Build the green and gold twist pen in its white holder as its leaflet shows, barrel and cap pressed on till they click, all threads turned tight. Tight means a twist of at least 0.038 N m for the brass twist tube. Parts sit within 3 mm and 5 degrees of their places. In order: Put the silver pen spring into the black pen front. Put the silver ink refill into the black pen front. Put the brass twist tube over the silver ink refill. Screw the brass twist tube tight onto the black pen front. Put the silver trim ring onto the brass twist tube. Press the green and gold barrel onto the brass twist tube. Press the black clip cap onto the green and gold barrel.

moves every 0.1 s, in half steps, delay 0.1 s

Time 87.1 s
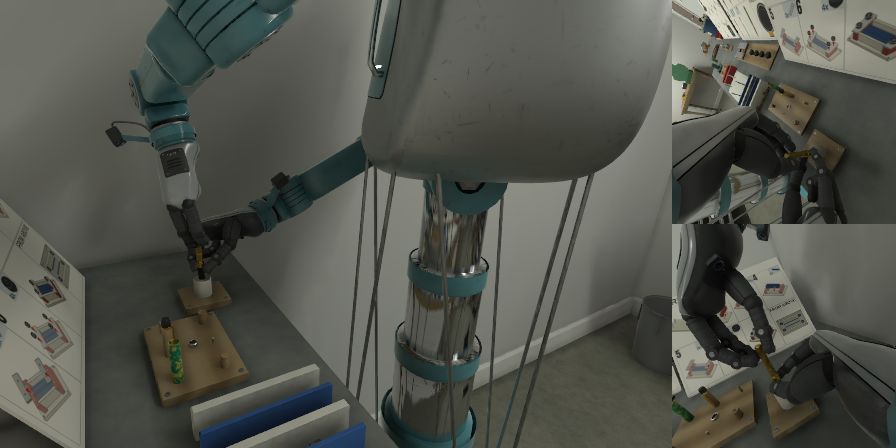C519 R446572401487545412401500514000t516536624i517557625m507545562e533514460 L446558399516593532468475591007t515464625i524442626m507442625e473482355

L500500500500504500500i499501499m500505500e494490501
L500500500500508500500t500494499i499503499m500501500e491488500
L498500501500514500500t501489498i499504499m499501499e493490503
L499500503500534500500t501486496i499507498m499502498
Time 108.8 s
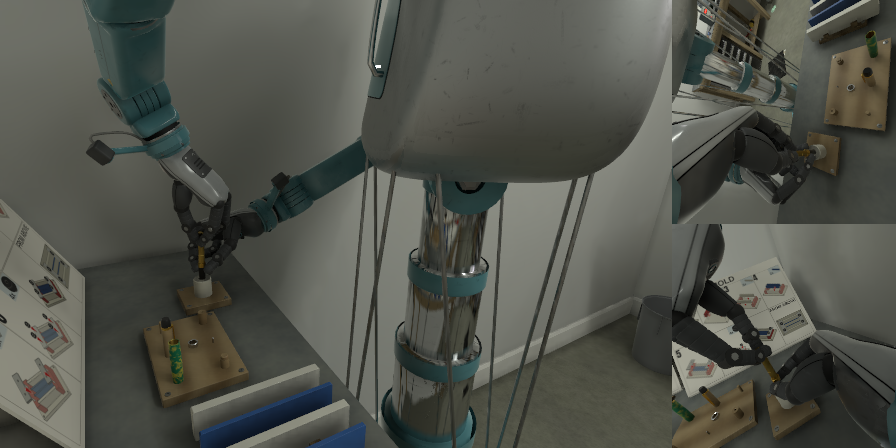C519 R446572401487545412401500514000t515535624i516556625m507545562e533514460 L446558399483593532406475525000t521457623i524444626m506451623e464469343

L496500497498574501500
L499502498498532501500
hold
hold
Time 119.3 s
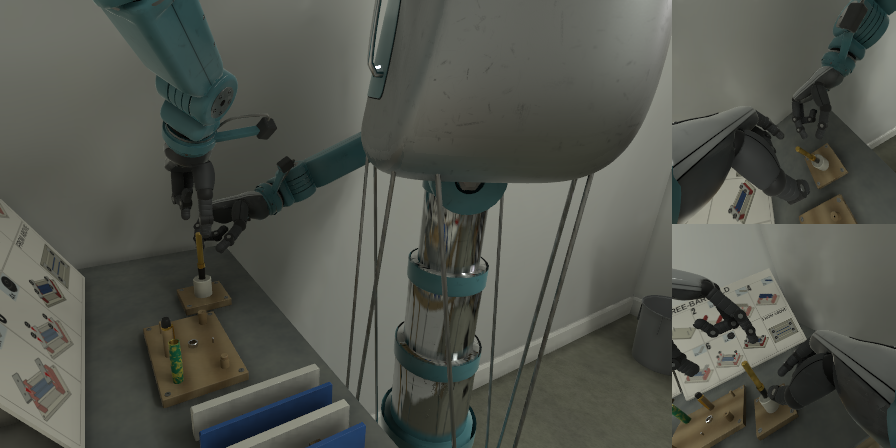C519 R448567411487545412401500514009t515530624i515564625m507543574e537514472 L448552390500600500559500419043t516492619i515412623m506456575e471467308

L513524428t501491487i501511484
L513524428t501489493i501510491
L513524428t501490498i501510497
L513524428502502499500t501490499i501506499e531492457
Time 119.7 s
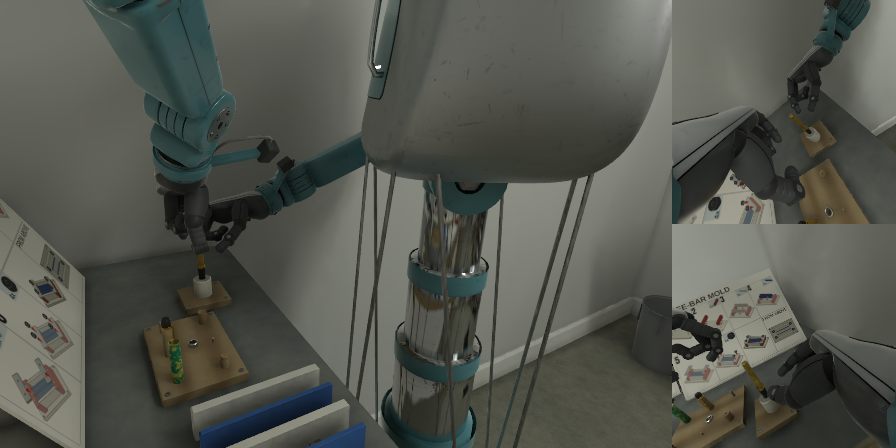C519 R448567411487545412401500514009t515530624i515564625m507543574e537514472 L450556375500600500559500419022t517478607i516427608m506456575e479467297

L512526435i501505500e528494465
L508536450500500500500t500501500i500501500e525508477
L506548471t499504500i500504499m500500498e518524496
Re495498509 L502556486t499503500i500503500m500501500e511534510
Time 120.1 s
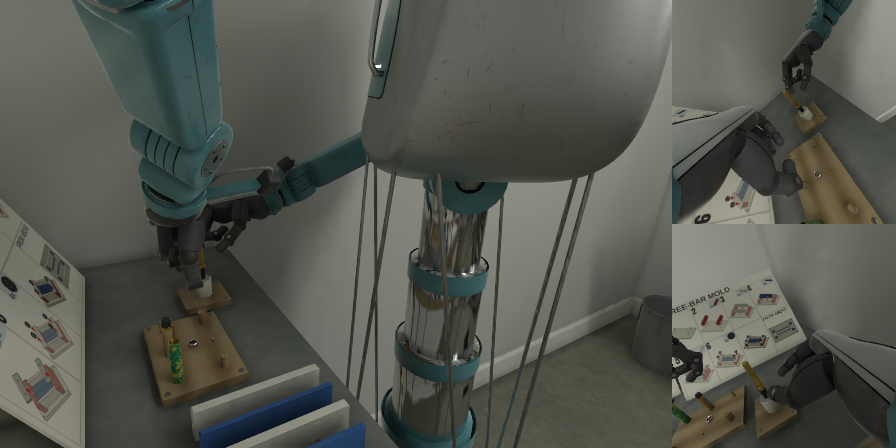C519 R448567411487545412401500514009t515530624i515564625m507543574e537514471 L453564365500600500558500419017t517475607i517431608m506456574e484469292

L500560496t500498500i500501500
L500564500t501496499i501503499m500500499
L501562502t501499500i500501500m500499500
L500556500t500499500i500502500
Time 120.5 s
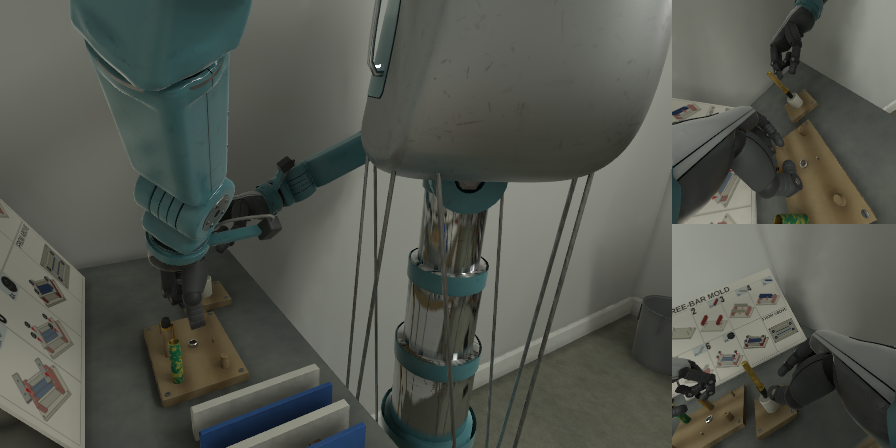C519 R448567411487545412401500514009t515530624i515564625m507543574e537513472 L453577364500600500558500419013t517474606i518435607m506456573e486478297

L500548500t500496499i500505499m500500499
L500534500t500499500i500501500m500500501
L500520500i500498500
L498508501t500501501m500500501
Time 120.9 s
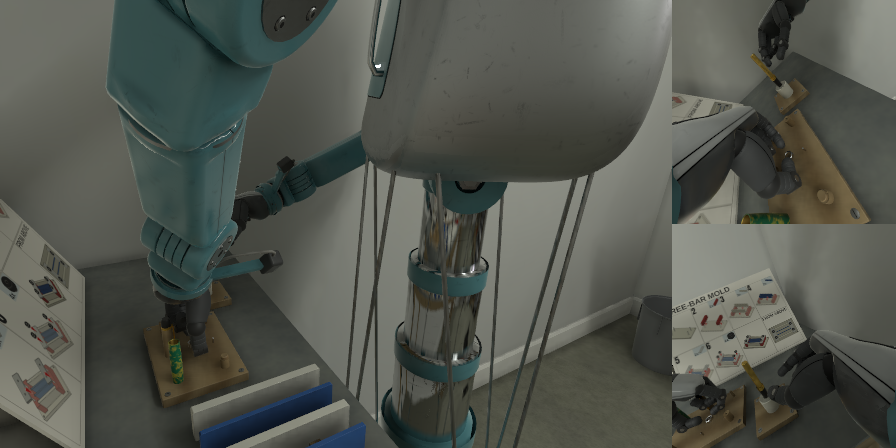C519 R448567411487545412401500514009t515530624i515564625m507543574e537513472 L453584364500600500558500419011t517472606i518436607m506456574e487483300

hold
hold
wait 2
L502504499t500495500i500504501
L502508499
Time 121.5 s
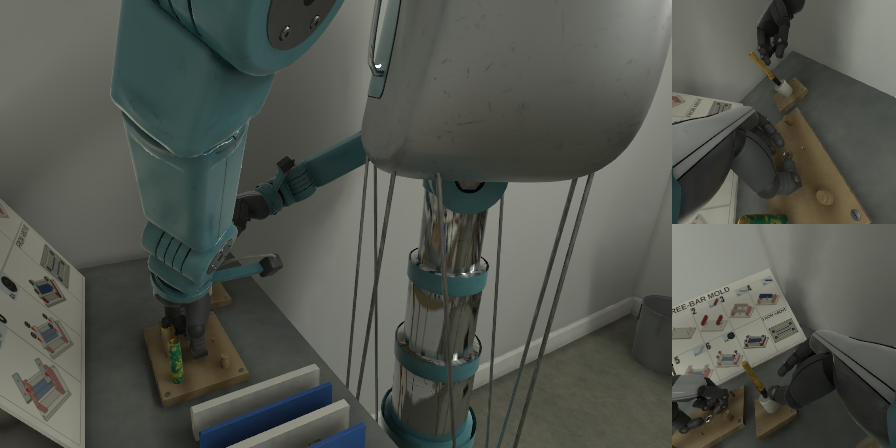C519 R448567411487545412401500514009t515530624i515564625m507543574e537513472 L452585364500600500559500419012t517472607i518434607m506456574e487483301

Li500505500
Li501505500
Li501505500
Lt501498500i501505500
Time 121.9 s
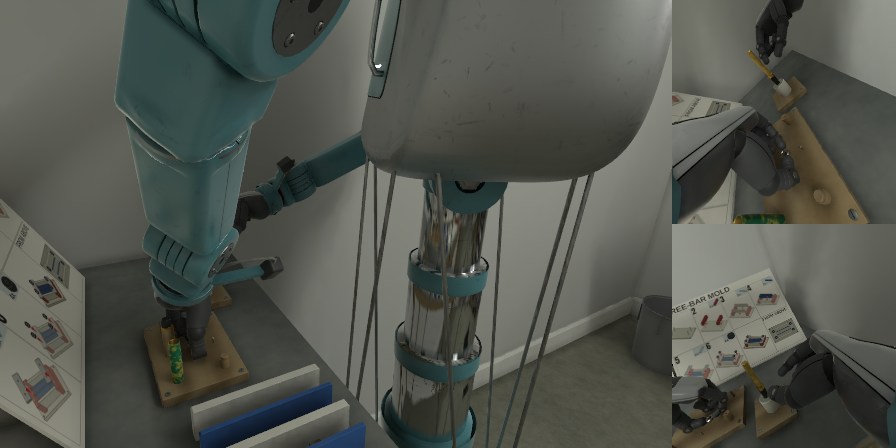C519 R448567411487545412401500514009t515530624i515564625m507543574e537513472 L453586364500600500558500419004t517467607i518441608m506456574e488484301

Lt500497500i500505500
Lt501501499i500501499
Lt500499498i500502498m500500498
Lt501498498m500500497
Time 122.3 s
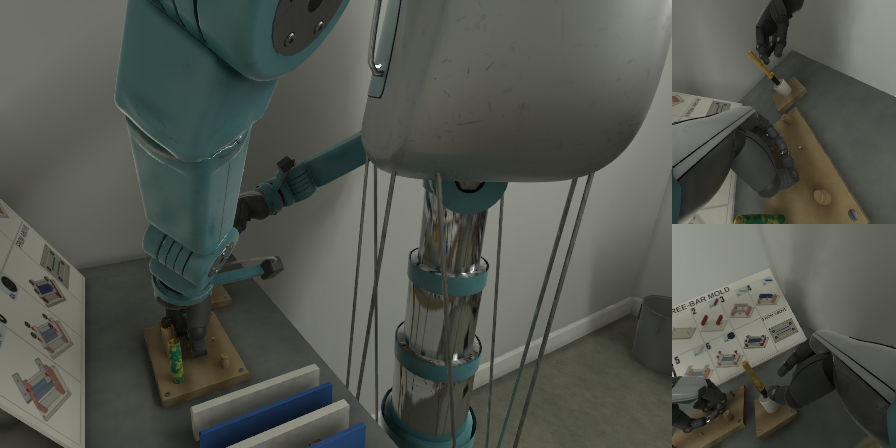C519 R448567411487545412401500514009t515530624i515564625m507543574e537513472 L453586364500600500559500419003t518467607i518443608m506456574e488484301

L500498500t500496499i500503499m500500497
L500488500m500500497
L499478503i501504499m500500497
L498456505m500500497
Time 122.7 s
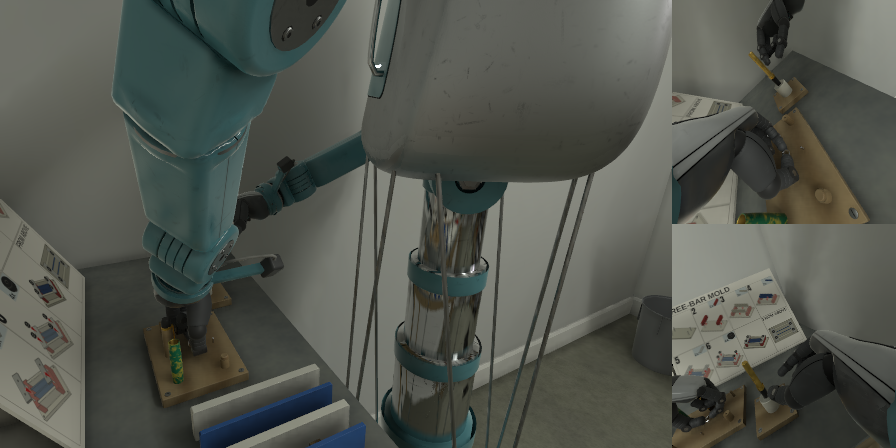C519 R448567411487545412401500514009t515530624i515564625m507543574e537513472 L453583364500600500559500419002t518466606i518443608m506456570e487483300

L499428507t500496498m500500497
L498402510
L498392514m500500497e473424471
L497402526e468432488
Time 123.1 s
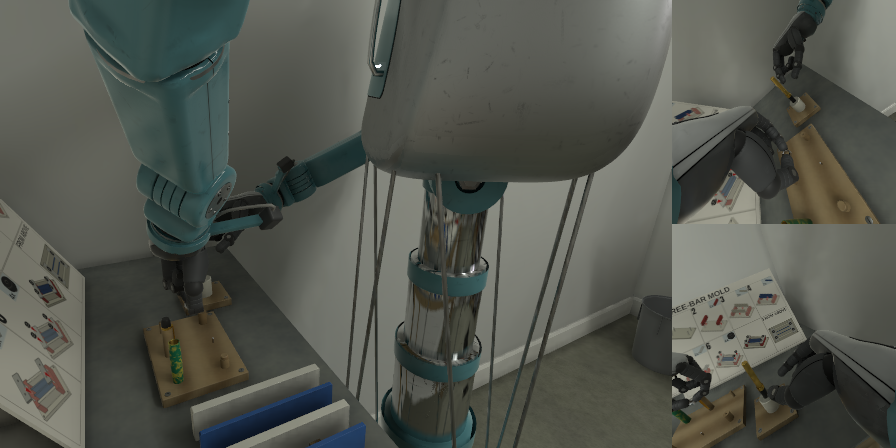C519 R448567411487545412401500514009t515530624i515564625m507543574e537513472 L452565366500600500559501419002t517466606i519443608m506456566e484471294

L492422544e467454509
L486450568e461482536
L480476595e453506566
L477496608e453518584
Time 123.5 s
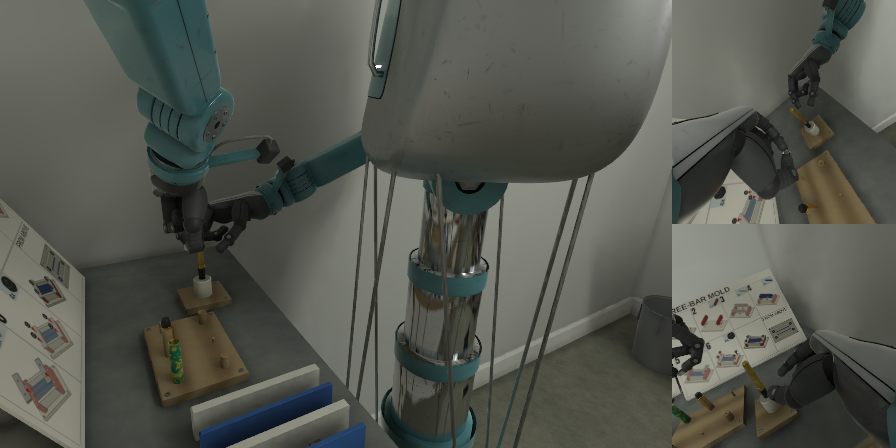C519 R448567411487545412401500514009t515530624i515564625m507543574e537513473 L450554380500600500559500419002t517466606i519443608m506456565e476466300

L479504607
L483508587
R500500500 L489514558
L494512529
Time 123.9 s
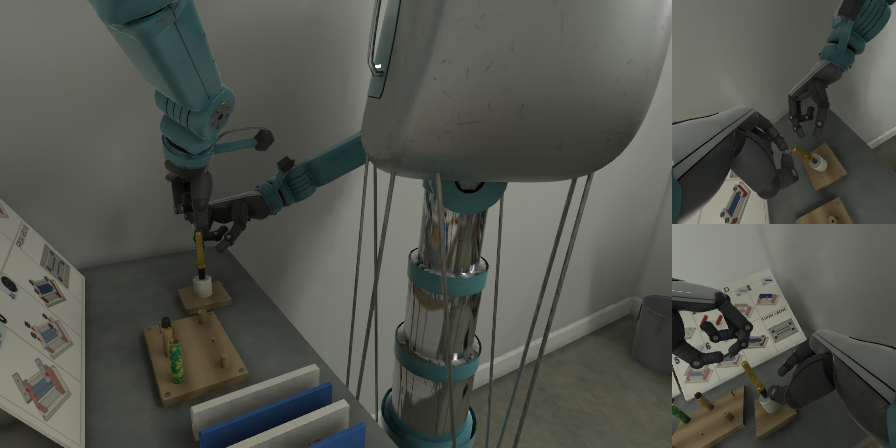C519 R448567411487545412401500514009t515530624i515564625m507543574e537513472 L446555398500600500559500419002t517466606i519443608m506456565e469470316

L499508512
hold
L500500500
hold
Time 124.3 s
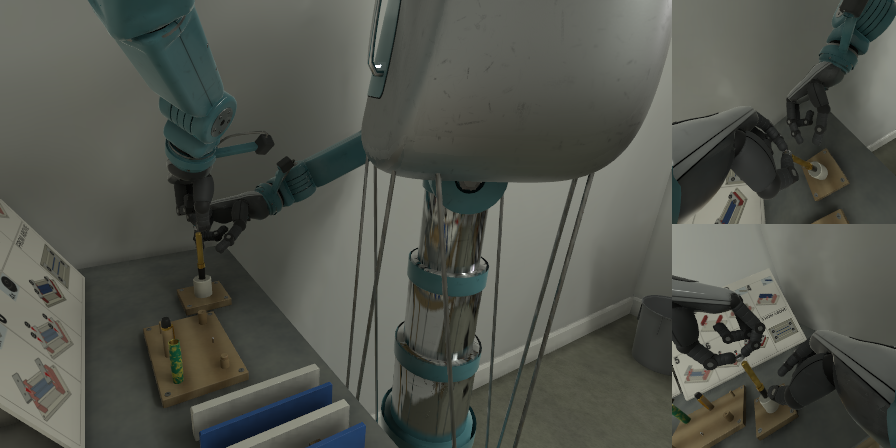C519 R447567411487545412401500514009t515530624i515564625m507543574e537513472 L446556399500600500559500419002t517466606i519443608m506456565e469471317

hold
L499502498
L499506498
L500508500
L500506500
L500508500
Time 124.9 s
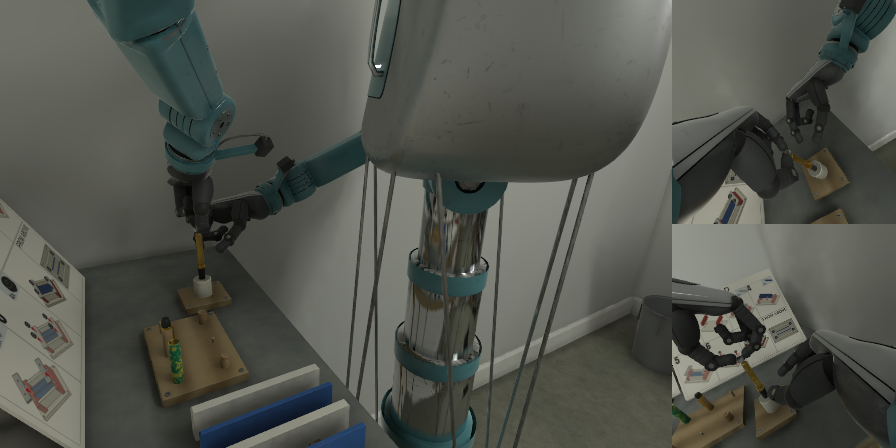C519 R447567411487545412401500514009t515530624i515564625m507543574e537513472 L445557399500600500559500419002t517466606i519443608m506456565e470472317

L500510500
L500510500
L500506500
L500504500t500497499i500505497m500499499
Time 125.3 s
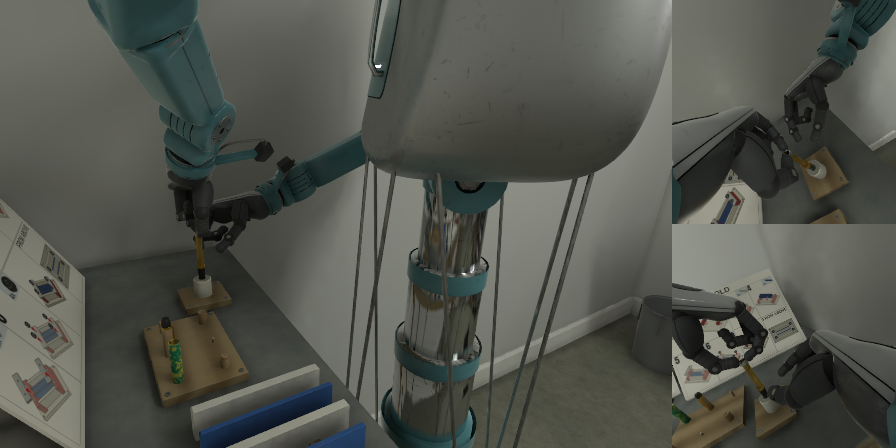C519 R447567411487545412401500514009t515530624i515564625m507543574e537513472 L445559399500600500559500419002t517466606i519443608m506456565e470473318

hold
hold
hold
hold
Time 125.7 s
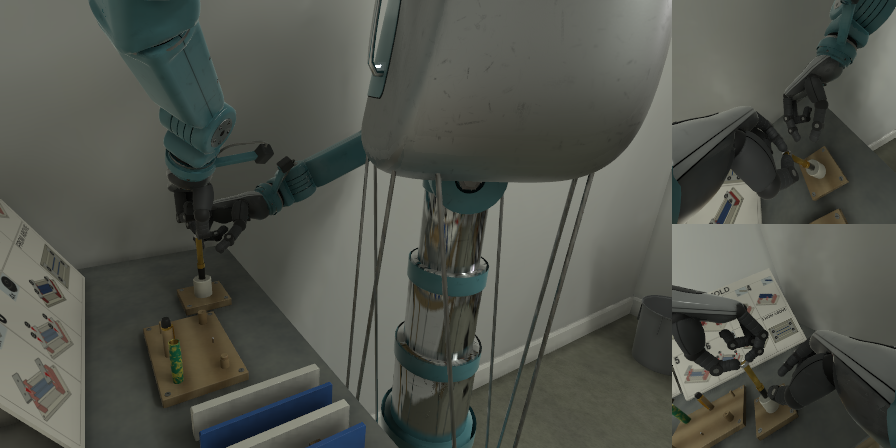C519 R447567411487545412401500514009t515530624i515564625m507543574e537513472 L445559399500600500559500419002t517466607i518443608m506455564e470473318

L500514500
L500528500
L502542499
L500546500
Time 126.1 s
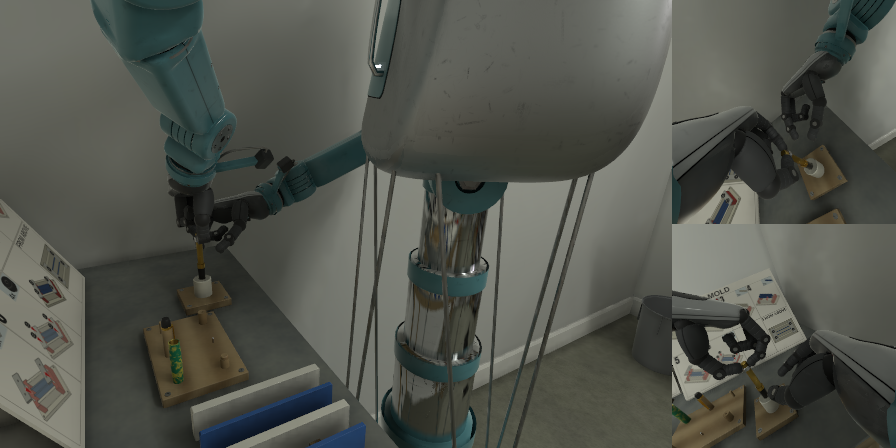C519 R448567411487545412401500514009t515530624i515564625m507543574e537513472 L445563399500600500559500419002t517466607i518443608m506455564e471476319

L500540500
L500526500
L499514498
hold
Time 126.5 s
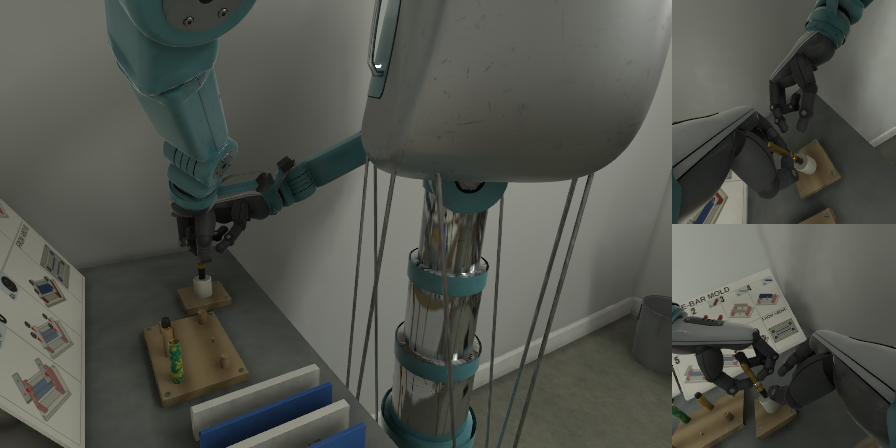C519 R447567411487545412401500514009t515530624i515564625m507543574e537513472 L445570399500600500559500419002t517466607i518444608m506455564e473480321

hold
hold
L500502500t500498499i500502499
L500504500t500500499i500501500
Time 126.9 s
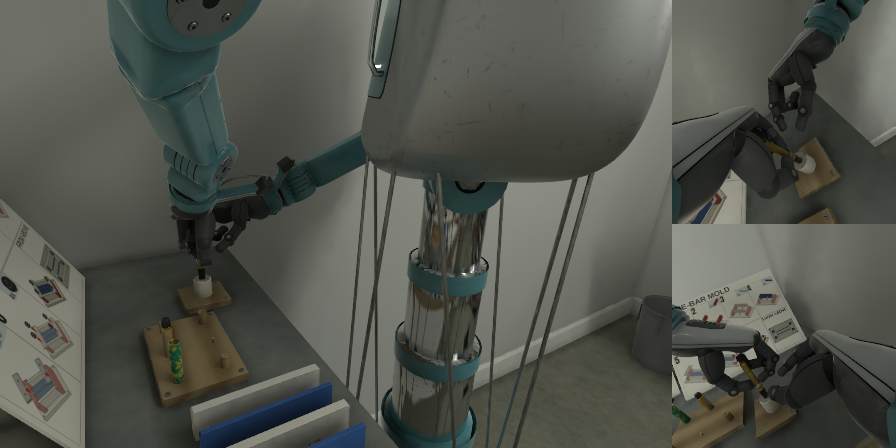C519 R447567411487545412401500514009t515530624i515564625m507543574e537513472 L445571399500600500559500419002t517466607i518444608m506455564e473480321

Lt500501500i500499500
Lt500502500i500498500
Lt500503501i500497500
L501496502t500504500i499497500
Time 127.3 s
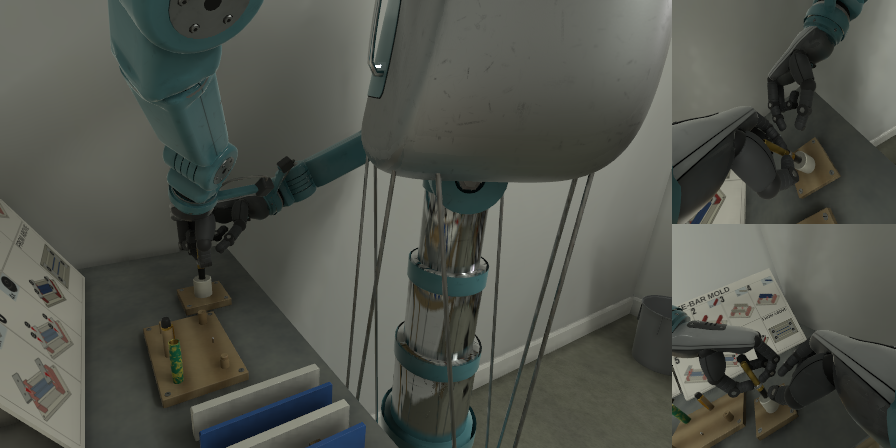C519 R447567411487545412401500514009t515530624i515564625m507543574e537513472 L445571399500600500559500419004t517468607i518442608m506455564e473480322

L501478502t500505500i499493500m500501505e489482494
L500456500t500502500m500501507
L499444498m500501507
L499448498m500500505
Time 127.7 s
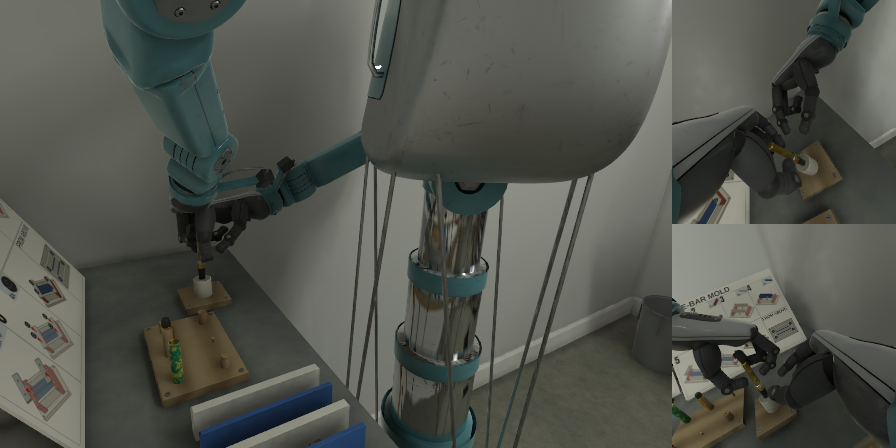C519 R448567411487545412401500514009t515530624i515564625m507543574e537514473 L445565399500600500559500419011t517472607i518435608m506456569e471475319

L500466500m500500503
Lm500500502
hold
Lm500500501
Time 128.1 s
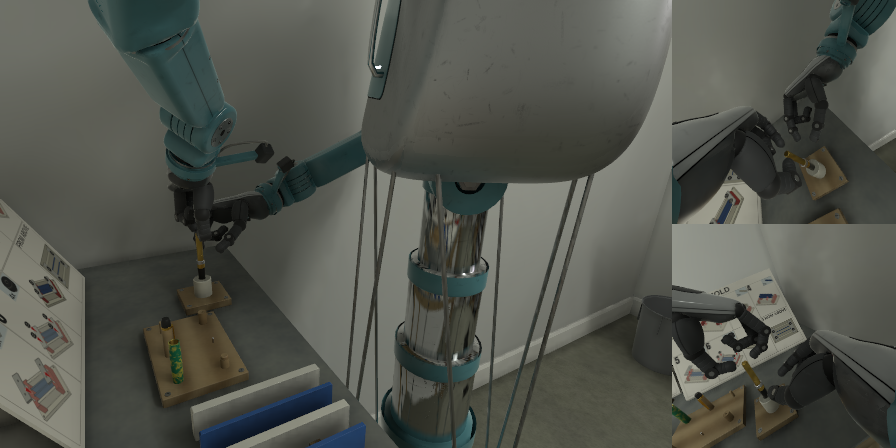C519 R448567411487545412401500514009t515530624i515564625m507543574e537514473 L445559399500600500559500419011t517472607i517434608m506457573e470473318

hold
Lt500501501i500499502m500500501
Lt501507509i499491511m499499510
Lt501521517i500476517m498486535
Lt500530516i504467513m499463547
Lt499529507i506474505m501442537
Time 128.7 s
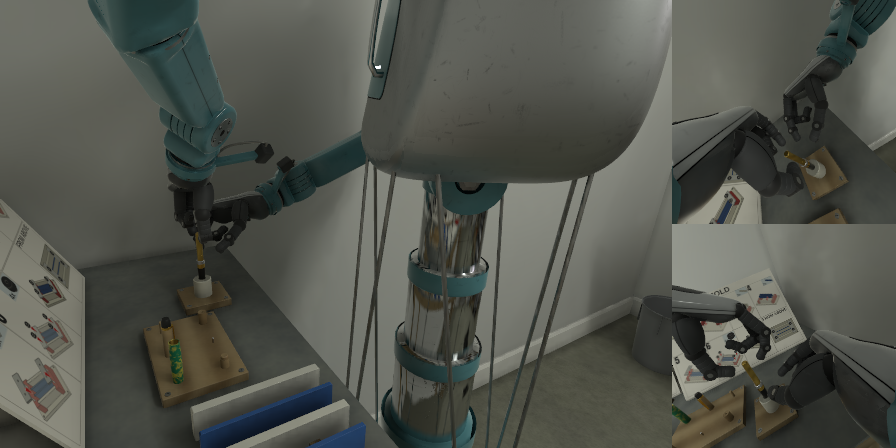C519 R447567411487545412401500514009t515530624i515564625m507543574e537514473 L445559399500600500559500419037t518486621i517416624m505452599e470473318

Lt497520499i506488500m502457516
Li504495498m501473501
Li502497499m500488499
hold
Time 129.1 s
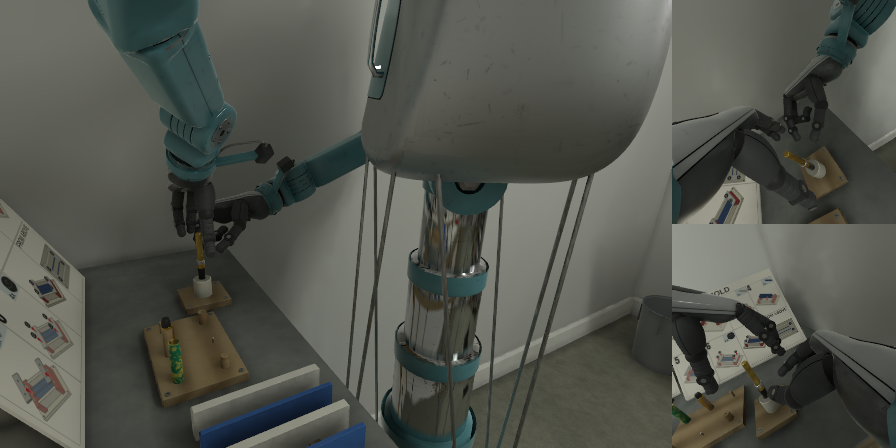C519 R447567411487545412401500514009t515530624i515564625m507543574e537514473 L445559399500600500559500419096t516510624i523397625m506401626e470473318

hold
Lt500501500
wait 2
L501488497t500497501i500505501m500502500
L504476494t500492501i500510501m500508500
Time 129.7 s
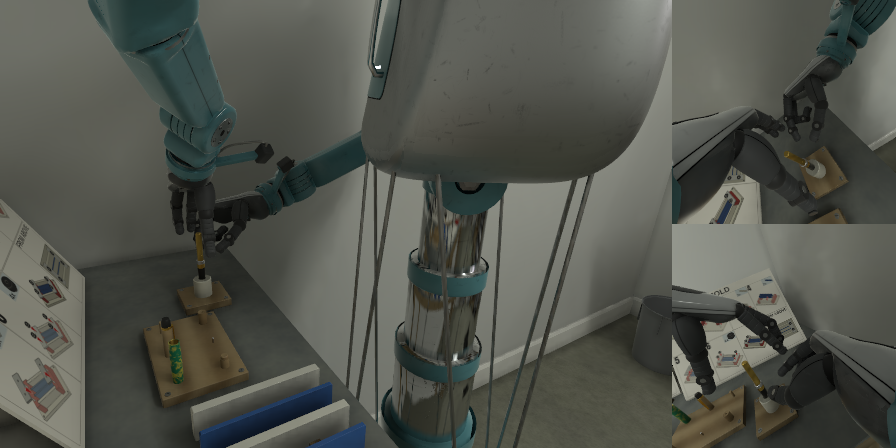C519 R447567411487545412401500514009t515530624i515564625m507543574e537514473 L446559399500600500559500419096t515512623i524394624m506394625e470472317

L507466481t500487501i500514501m500512500
L508466465t500488500i500512500m500512500
L511480442t500489500i500511500m500512500
L513498423t500488500i500511500m500512500e522478439
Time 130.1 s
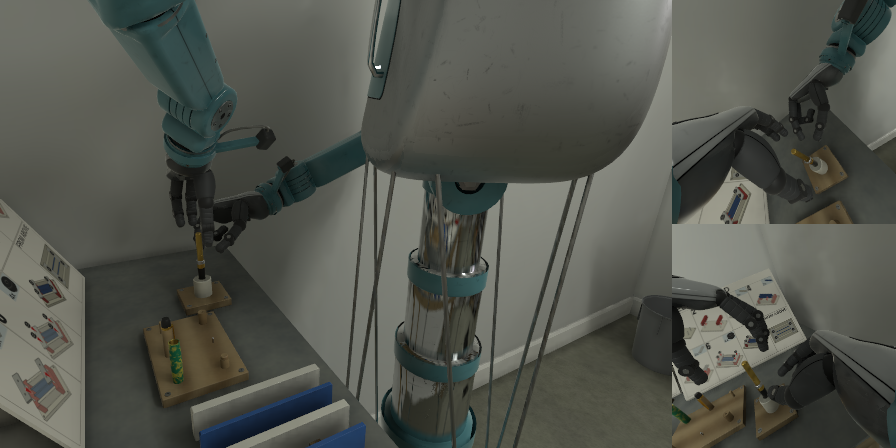C519 R447567411487545412401500514009t515530624i515564625m507543574e537514473 L447553394500600500559500419075t515498624i524411626m506407625e471468309

L512506413t500486500i500511500m500512500
L512508413t500488500i500511500m500512500
L514512412t500490500i500512500m500512500
L514512412t500491500i500508500m500512500
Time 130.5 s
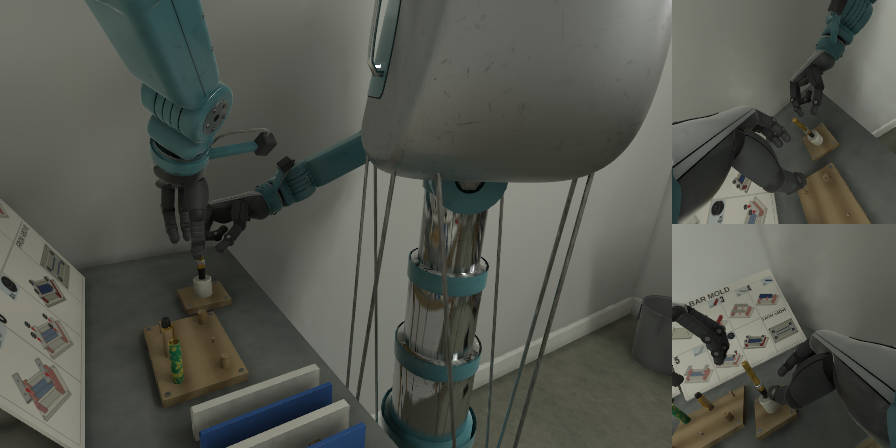C519 R447567411487545412401500514009t515530624i515564625m507543574e537513472 L449553378500600500559501419048t515485624i524423626m506420625e476465299

L514510412t500491500i500506500m500505500
L512510413t500497500i500504500m501505500
L511514415t500497500
L510520422t500498499i500503499m500503499
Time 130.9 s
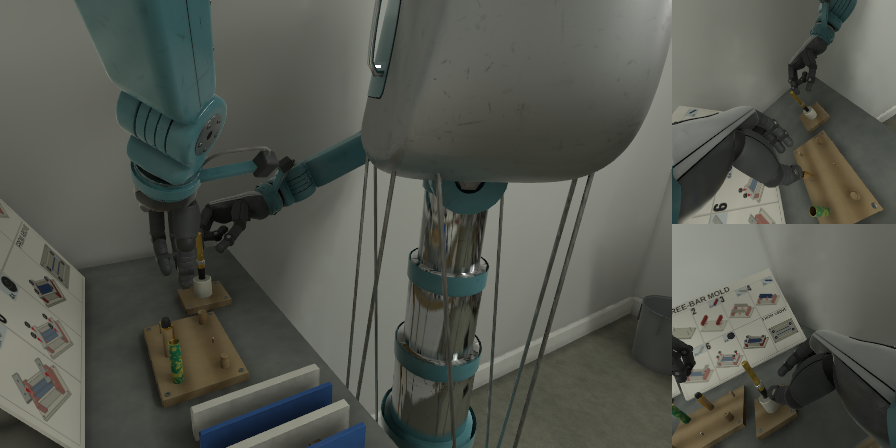C519 R448567411487545412401500514009t515530624i515564625m507543574e537513472 L453556357500600501559500419028t515475625i524433626m506431625e487461285

L510536445t500498500i500500499m500501500
L505552469i500499500
L502560486
L500556496
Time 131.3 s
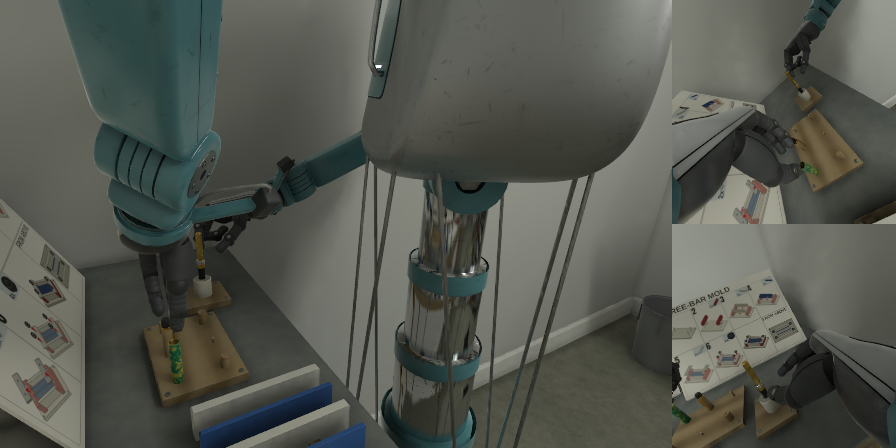C519 R448567411487545412401500514009t515530624i515564625m507543574e537513472 L454564347500600501558500419026t515474624i524433625m507433625e491465284

L500540500
L500524500
hold
hold
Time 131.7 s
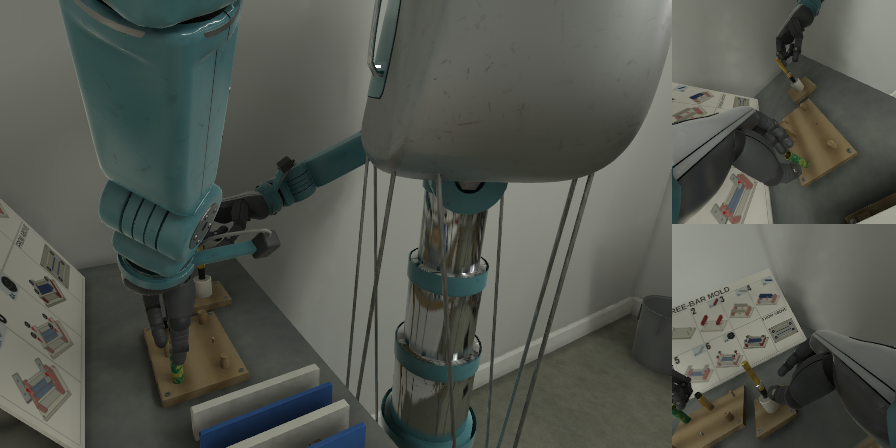C519 R448567411487545412401500514009t515530624i515564625m507543574e537513472 L454572347500600500558500419026t515473624i524433625m507433625e492470286

L500500500
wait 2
L501502502t500495500i500505500m500505500
L503504501
Lt500495500i500505500m500505500
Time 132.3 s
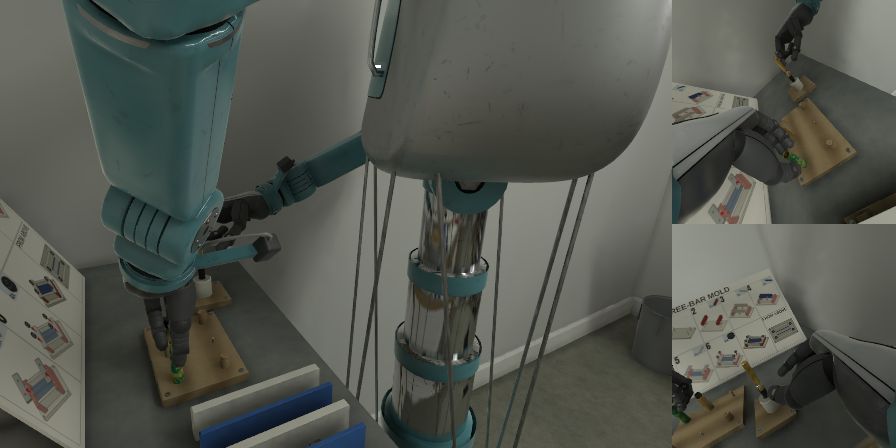C519 R447567411487545412401500514009t515530624i515564625m507543574e537513472 L454572347500600500559500419021t516471625i524435626m507435625e492470286

L500502500t500495500i500505500m500505500
Lt499496500i500505500m500505500
Lt499495500i500506500m500506500
Lt500495500i500506500m500506500
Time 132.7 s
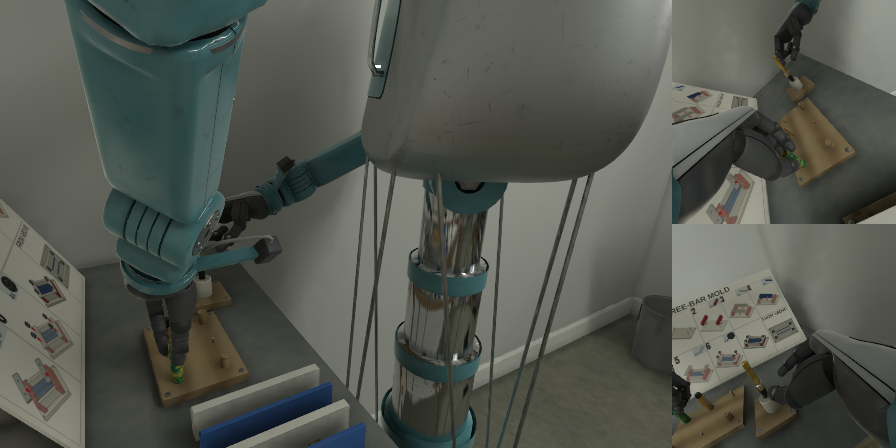C519 R447567411487545412401500514009t515530624i515564625m507543574e537513472 L455573347500600500559500419008t515465625i524442626m507442626e492471286

Lt500500499i500506500m500501500
Lt500497499i500502499m500502499
Lt500492498i499502499m499503498
Lt501490498i499501499m499504498
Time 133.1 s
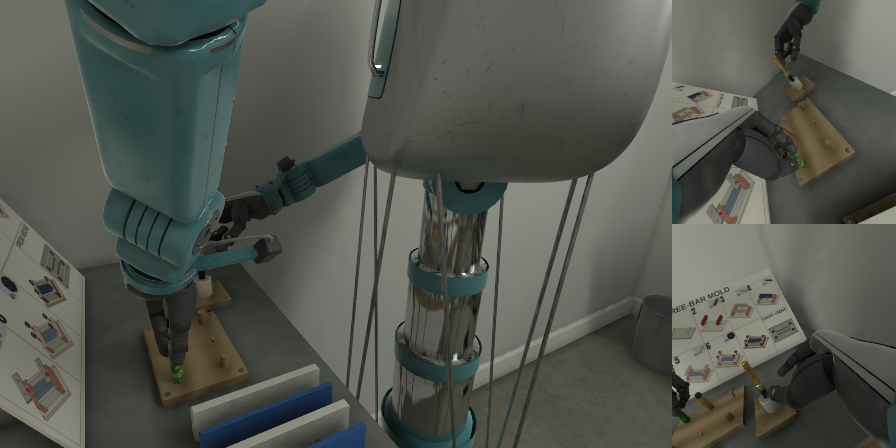C519 R447567411487545412401500514009t515530624i515564625m507543574e537513472 L455573347500600500559500419006t515466625i524446626m507444626e492471286

L500496500t501488496i499504498m499506497
L500486500t502485494i498507497m500508496
L500470500
L499452503t501486495
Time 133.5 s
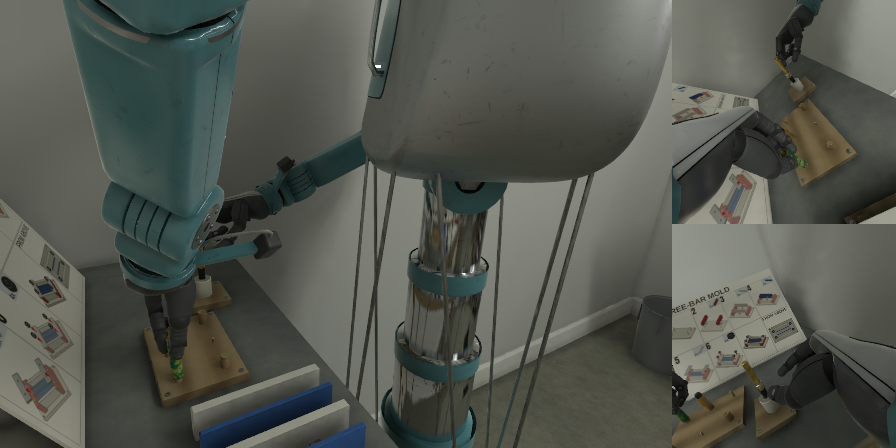C519 R447567411487545412401500514009t515530624i515564625m507543574e537513472 L455571347500600500559500419003t515463624i524445625m506444625e492470286

L498430510
L499412516m499508496e484432485
L498404523t501485495i498507497m499509496
L495404531t501483494i498508497m499510496
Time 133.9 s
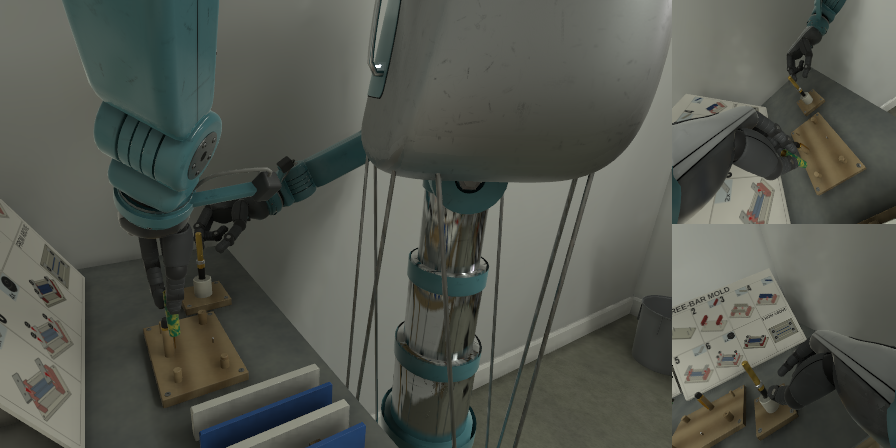C519 R447567411487545412401500514009t515530624i515564625m507543574e537513472 L454555349500600500559501419003t516463624i524445625m507444625e490460282

L492424550t501481493i498509496m499510495
L488454574t501480492m499511494
L487478594t501483494i498508497m499509495
L484492607t500486495i499506498m500508496
